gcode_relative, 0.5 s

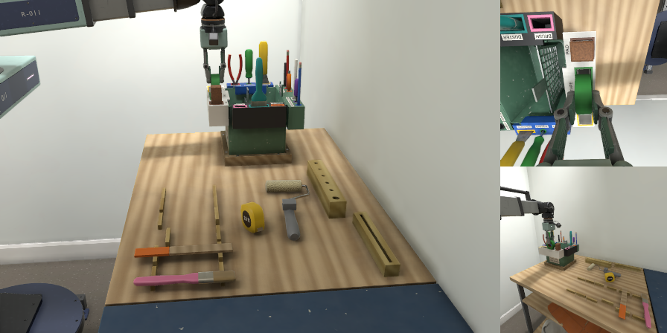R 672 66 231, 1 0 -100, -100 -2 -1, 22. Base. Camera 644 -1293 560, 8 91 -41, 100 -9 0

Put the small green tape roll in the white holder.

G91 G1 X-0.1 Y0.0 Z-12.0 A0.0 B0.0 C0.0 S0.8
